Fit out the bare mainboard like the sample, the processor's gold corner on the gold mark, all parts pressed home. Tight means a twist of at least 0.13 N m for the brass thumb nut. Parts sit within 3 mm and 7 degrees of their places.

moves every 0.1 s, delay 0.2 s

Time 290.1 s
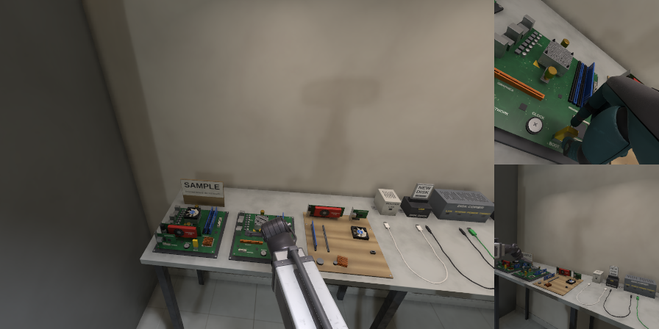C531 R525678402501600500529499596003t515532622i516563622m506536586r492531577l482532569e526627349

R501494501
hold
Rl500500501
hold
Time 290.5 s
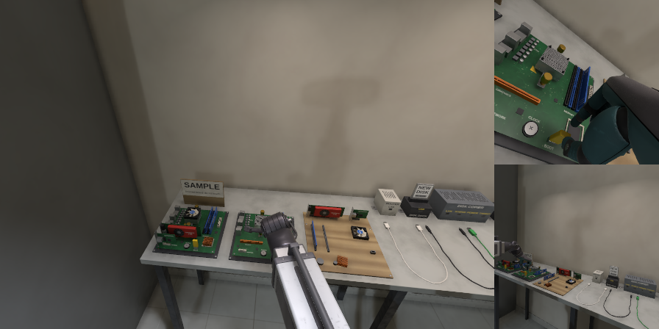C531 R525675402501600500529500596003t515532622i516563622m507536587r492531578l482532570e526625349

hold
Rt500499500i500502500
Rt500492502i500511501m499505508
Rt500477503i503525500m498522527
Rt500466501i506533498m499549535
Rt500467498i507529495m501558525
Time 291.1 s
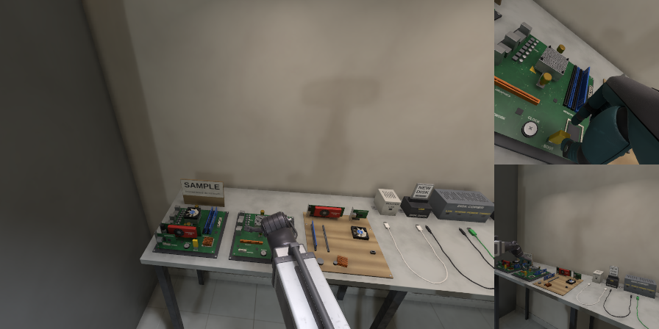C531 R525675401501600500529500596033t515517625i517581623m505549606r492531578l482532570e526625349

Ri505517496m502543509
Ri503507498m501524500
hold
hold
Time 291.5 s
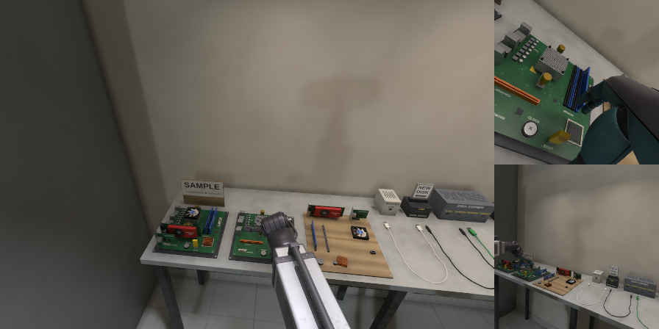C531 R525675401501600500529500596093t515491622i523603619m506601623r492531578l482532570e526625349

R503497502t500503500i500497501m500495500
R508495504t500507500i500494502m500491500
R520496510t500510500i500492502m500488500
R533497516t500510500i500490502m500489500
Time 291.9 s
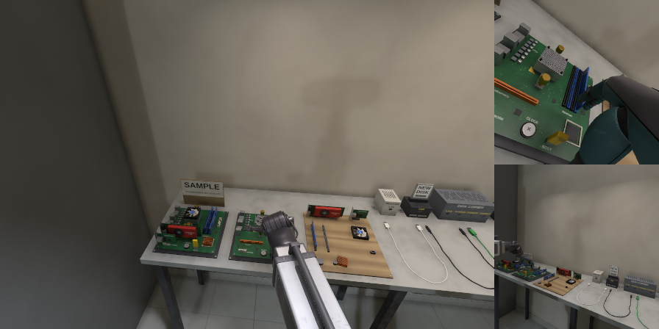C531 R528674403501600500529500596088t515495622i524599620m506597623r492531578l482532570e527624350

R542499518500501500500t500511500i500491502m500489500
R547502517t500511500i500493501m500489500
R550504513t500510500i500492501m500489500
R552505507500501500500t500508500i500492500m500495500
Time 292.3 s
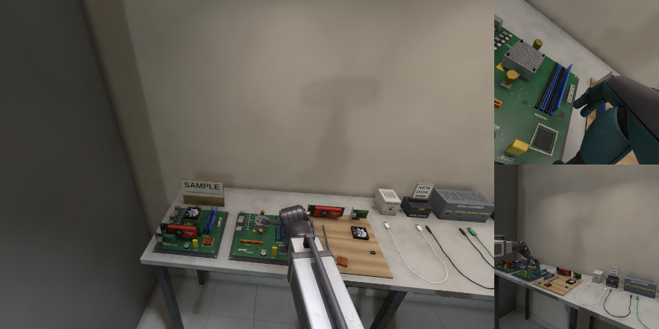C531 R546674410501600500529500596062t515508622i524589623m506583623r492531578l482532570e541624357

R552506499t500506500i500493500m500497500
R550507492t500505500i500494500
R547508484501501500500t500498500m500496500
R546508479t501510498i499491500m500491498r500499497l501499498
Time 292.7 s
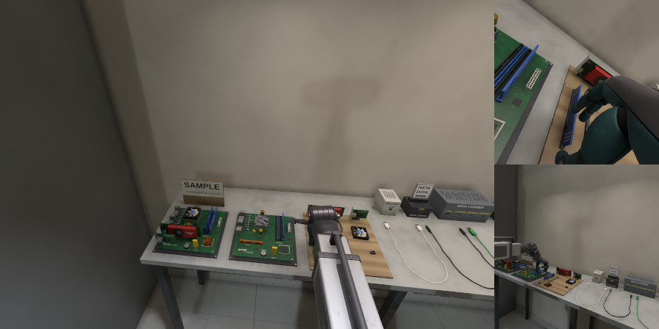C531 R566676410501600500530500595049t515516622i524581623m506579623r492531578l482532570e559626357

R542508476t500498500i500499500m501500500r499500500l500500501
R536508476t500499500i500501500m500502500l500500501
R526508482t499497501m500505501r500501501
R516506490
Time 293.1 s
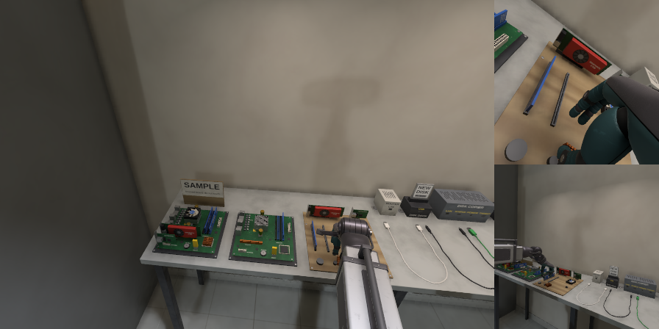C531 R586681399500600501531499595046t515516622i523577623m506577622r491531578l481532570e573629348

R507503496t500501500
hold
hold
hold
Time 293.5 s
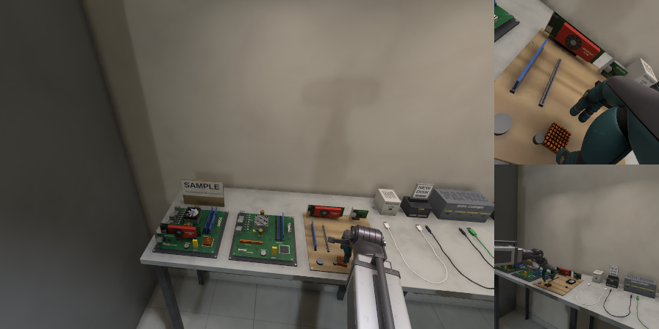C531 R589682397501600500531499595046t515517622i524578623m506578623r491531579l482532571e576630345

hold
hold
hold
R499501501
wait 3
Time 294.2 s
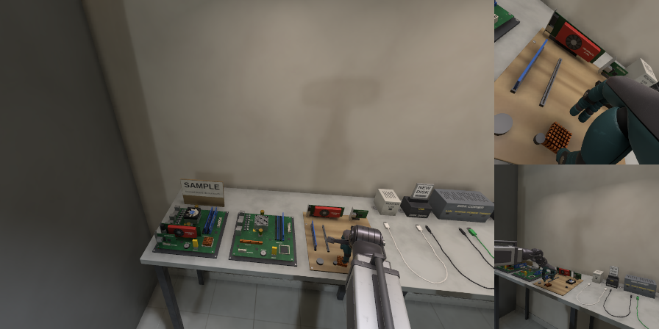C531 R589682397501600500531499595046t515517622i524578623m506578623r491531579l482532571e576630345

R501504501500500501500
R500509501
R500512500
R500513500
R501512501
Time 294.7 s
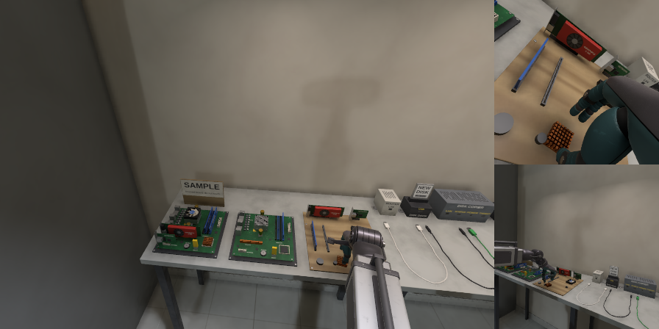C531 R589684397500600500531500595046t515517622i524578623m506578623r491531579l482532571e576633345

R501511501
R500509501
R500505501
hold
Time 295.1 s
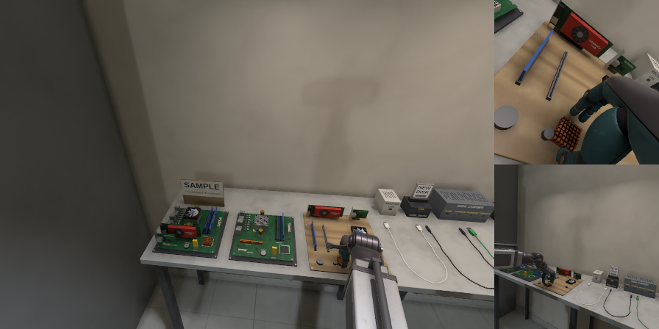C531 R589690397500600500531500595046t515517622i524578623m506578623r491531579l482532571e577637345

hold
Rt500502500i500498500m500498500
Rt500505500i500495500m500495500
Rm500495500
Rt500504500i500495500m500495500
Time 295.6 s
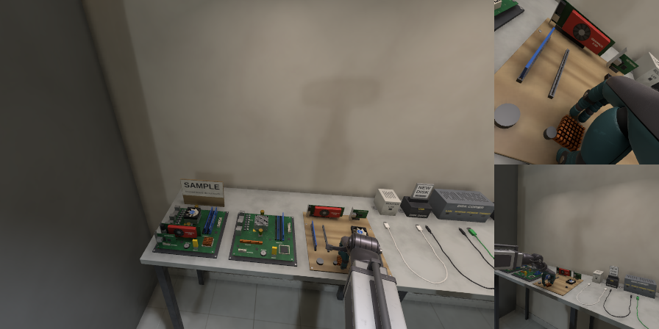C531 R589690397500600500531500595040t515520622i523575623m506575623r491531579l482532571e576637345

Rt500504500i500496500m500495500
Rt500504500i500495500m500495500
Rt500501500i500495500m500495500
Rt500506498i500498499m500497499r500500499
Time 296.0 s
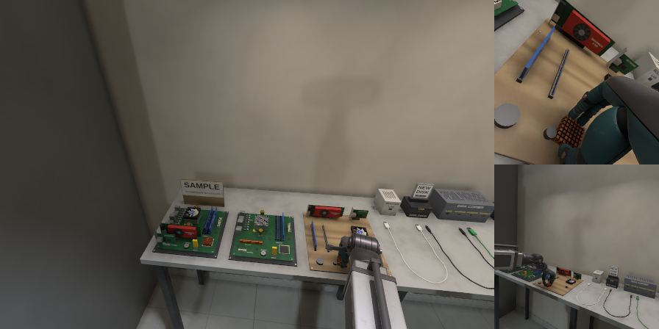C531 R589690397500600500531500595032t515522622i524570623m506570623r491531579l482532571e576637345

Rt502520494i499492498m500492497r500499496l501500497
Rt504533487i498486496m499486494l502499496
Rt504534486i498483496m499483493r500499496
Rr500499496l502500496
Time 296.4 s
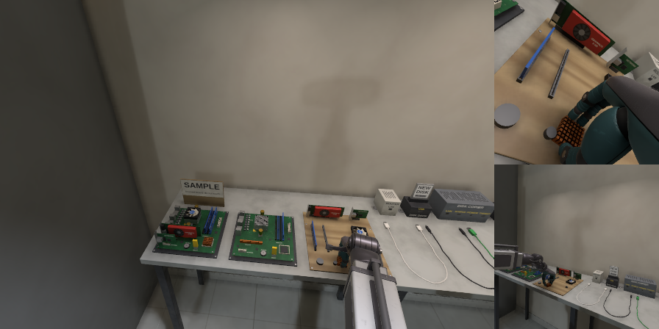C531 R589690397500600500531500595029t515525622i523569623m506569623r492531576l482532568e576637345

Ri498482496m500483493r500499496l502500496
Rr500499496l501499496
Rr500499496l501499496
hold
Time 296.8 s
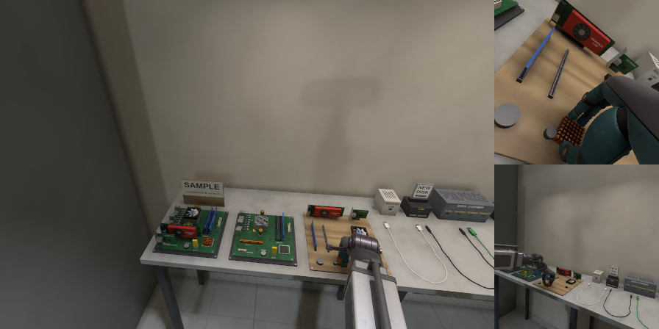C531 R589690397500600500531500595029t515525622i523569623m507569623r492530572l484531563e576637345

R500496501r500499496l500500497
R499490501
R495483504r500499496l500500498
R489477509500499500500
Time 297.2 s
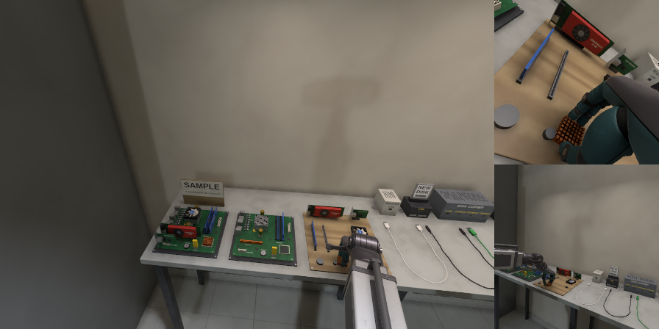C531 R588687397500600500531500595029t515525622i523569623m507569623r492528568l483530559e576635345

R478478516500497500500r500500497l500501499
R468482522500496500500
R461488524500495500500
R458494522500495501500r500501498
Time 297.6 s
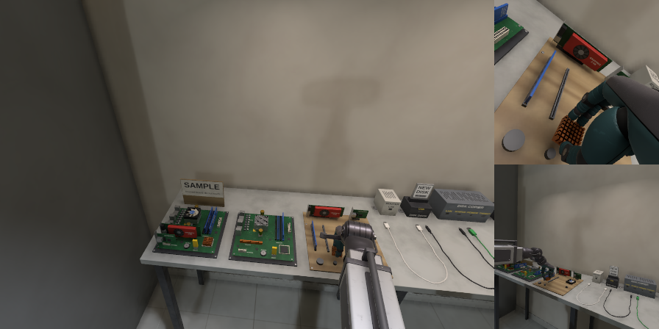C531 R579679403500600500527500596029t515525622i523569623m507569623r492528565l483531557e569628351

R456498517500495501500
R454502512500494500500
R453506507500494500500
R454508502500495501500
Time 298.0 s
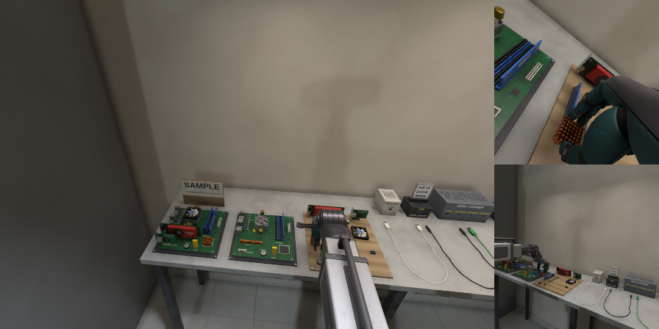C531 R559678410501600500519500598029t515525622i523569623m507569623r492529564l483531557e555627357

R457510497500495501500
R462512495500495500500
R474511496
R486509498500499501500
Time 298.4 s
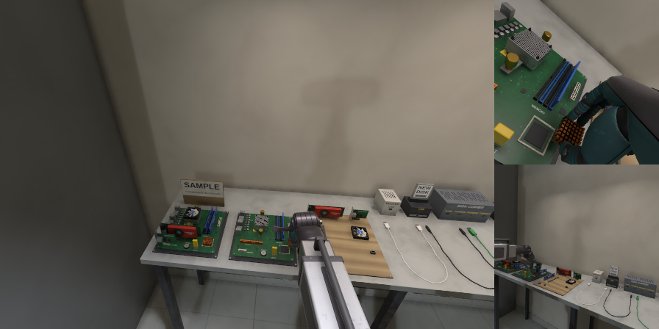C531 R538683409501600500511500599029t515525622i523569623m507569623r492529564l483531557e542630356

R495505499500499501500
hold
hold
hold
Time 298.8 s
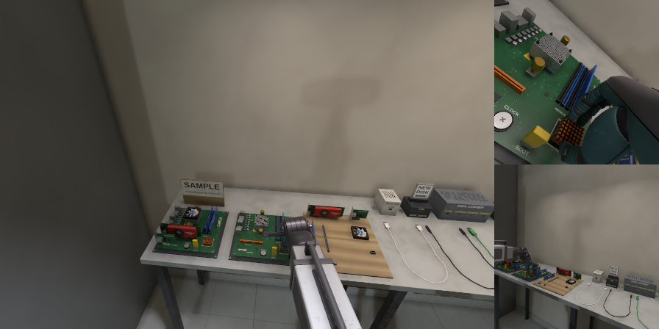C531 R536684408500600500510500599029t515525622i523569623m507569623r492529564l483531557e539632355

hold
hold
R502500501
hold
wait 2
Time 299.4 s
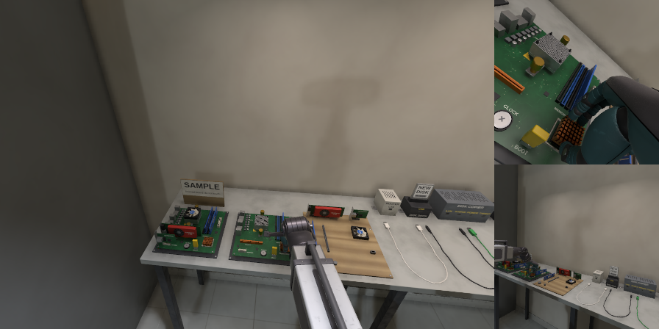C531 R536684408500600500510500599029t515525622i523569623m507569623r492529564l483531557e539632355

R501502500500500501500
R501504500501500502500
R501504501
R501503501500500501500
R501503501
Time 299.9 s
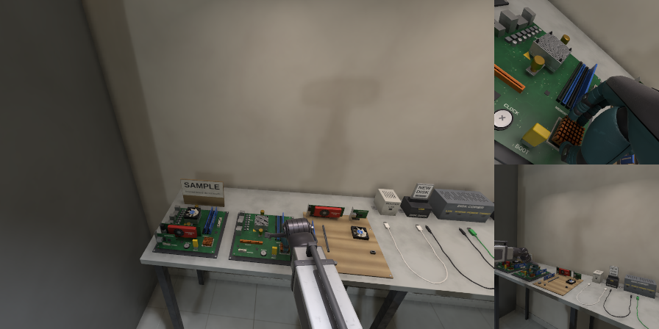C531 R536686408498600501510499599029t515525622i523569623m507569623r492529564l483531557e540634355

R501503501
R500503501
R501503501
hold
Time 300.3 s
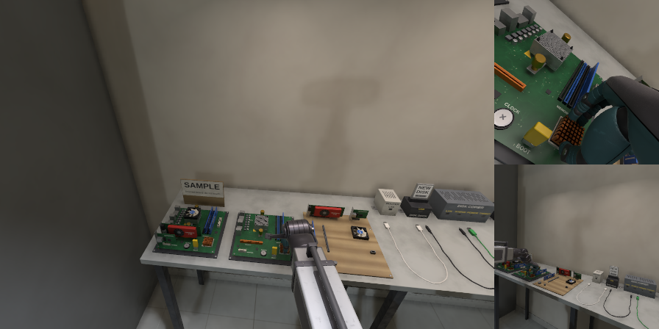C531 R536687408498600501510499599029t515525622i523569623m507569623r492529564l483531557e540635355

hold
R501504501t504535484i498482495m498481492r499500498
R501506501t504537483i498480494m498480491
R501508501
R501510501t505538483m500481492
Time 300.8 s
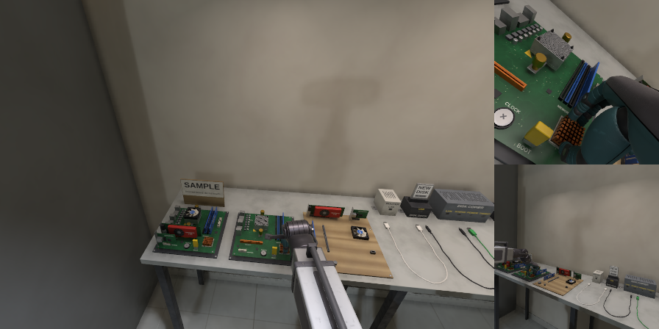C531 R536687409498600501510499599029t515525622i523568623m506568622r492529564l483531557e540635355

R501512500
R501513500
R501512501
hold
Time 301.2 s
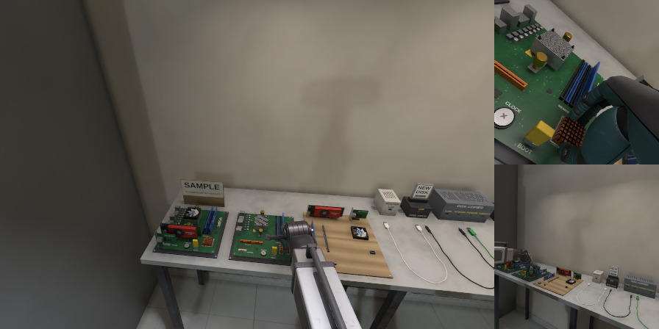C531 R536688409498600501510499599028t516524622i524568623m507568622r492529564l483531557e540636356

R501503500
R501497500
R501497500
Rt504539481
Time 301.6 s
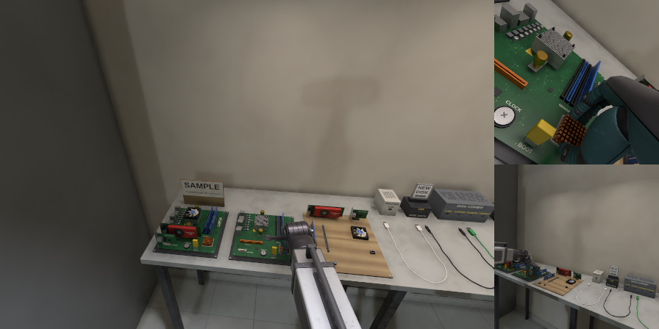C531 R536688409498600501510499599029t516524622i524568623m507568622r492529564l483531557e540636356

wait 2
R501497500t502521493i499490498m499490497r500500499
Rt500499500i500499500m500499500r500500501l500500501
R501497501i500501500m500501500r499500500l499500500
Rr500500499l501500500
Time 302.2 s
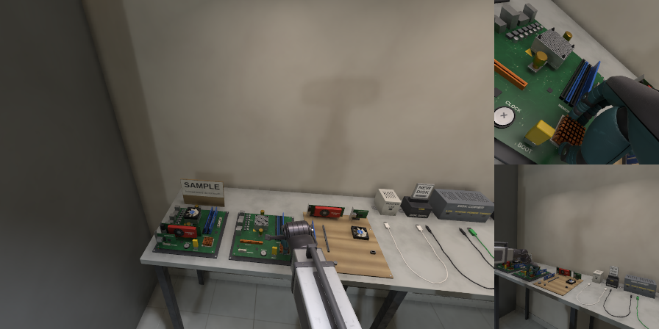C531 R536688408498600501510499599031t516523622i524569623m507569623r492529564l482531557e540635355

Rt500500499i500501500r500500499l501500500
Ri500501500m500501500
Rt500496500i500505500m500505500r500500501l500500501
Rt500494500i500507500m500507500r500501507l500499505
Rt500497500i500505500m500505500r500501506l500500509
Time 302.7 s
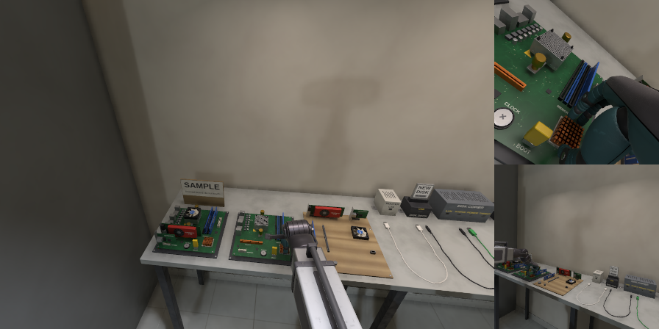C531 R536687409498600501510499599038t515520622i524573623m507573623r492529565l482531557e540635355

R501499500m499501500l500501510
R501496500t500502500i500499500r500501503l501500505
R500493500i500499500r500501503l500501506
R500493501r499501503l501501504
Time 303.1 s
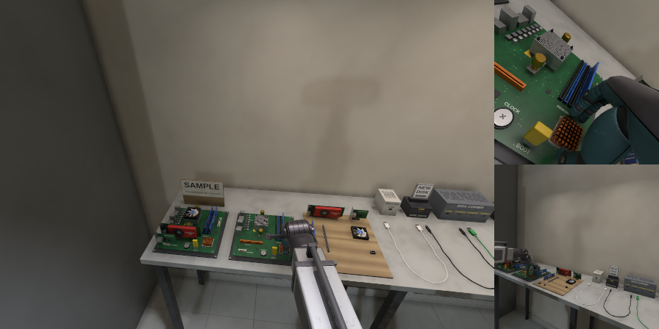C531 R536686408498600501510500599043t515518622i524576623m506576623r492530573l482531566e540634355

R501495501r499501503
R501498501m500501500r499501503l500501502
Rr500500502
hold
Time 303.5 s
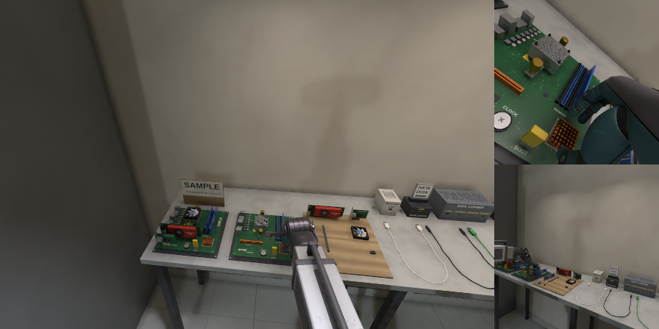C531 R536684408498600501510499599042t515519622i524576623m506576623r491532577l481532570e540632355

hold
R502494501t500503500i500497500m500497500
R506488503t500507500i500493500m500493500
R517483509t500510500i500491500m500490500
R529480515t500511500i500490500m500489500
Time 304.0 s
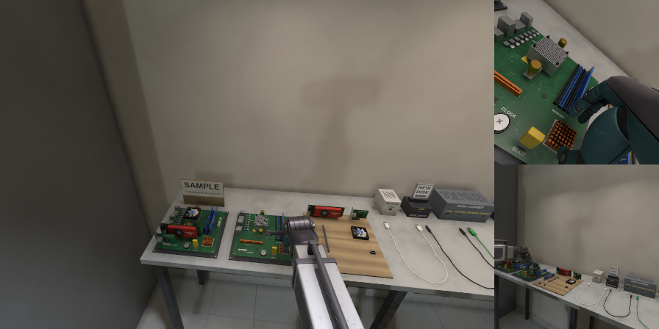C531 R538680409498600501510500599033t516523622i524571623m506572623r491531578l481532570e541630356

R537482518t500504499i499498500m500498500
R542485521t501516495i499491498m500492497r500499497l501500498
R544488522500500499500t499500500i500498500m500498500r499500500l501501501
R545490523t499498501m500500501r500500501
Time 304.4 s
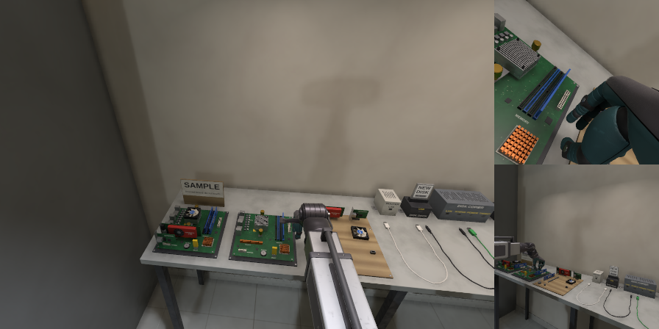C531 R552674417498600500510500599016t516533621i523564623m506564622r491531577l482532570e553624363

R545492523t501509497i499494499m500495499r500500498l501500499
R544493522t500498501i500501500m500500501r501500500l500500501
R544494522t500505499i500497499m500497499r500500499l501500500
R545495523t499494503i501504501m500503501r500500501l500500502
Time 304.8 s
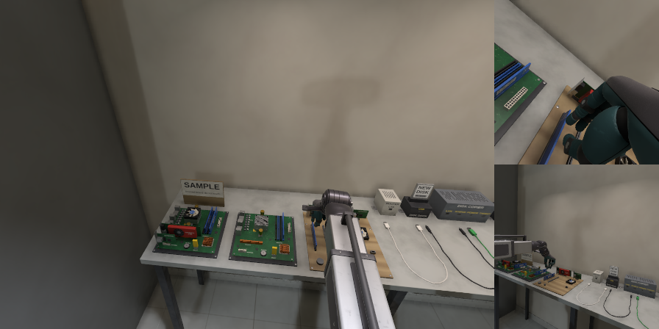C531 R572670427498600500510500599005t516539619i523559622m506560622r492531577l482532569e569620374

R545496523500500499500
R544497522
R545498522t500498500
R545499522
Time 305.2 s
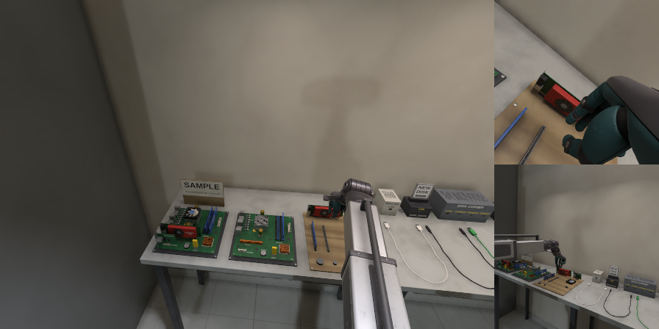C531 R591668437499600500510500599014t515533622i524563623m506562623r492531578l482532571e586619385

R544501522
R544502522
R542505521
R536508518
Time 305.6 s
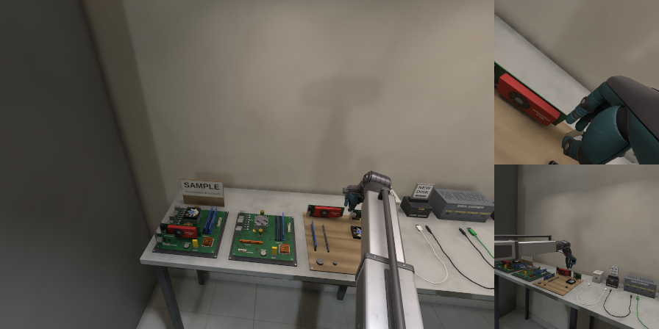C531 R613668448499600500510500599015t515532622i524563623m506563623r492531578l482532571e604619395

R525509512
R513509507500500499500
R505506503
hold
